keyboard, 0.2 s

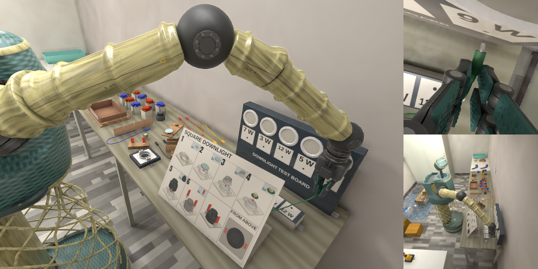R 442 535 525, 10 99 9, 65 0 -76, 11. Base. Camera 685, 2 53 85, 100 -4 0

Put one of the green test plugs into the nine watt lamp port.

> d5 f1 w6 x11
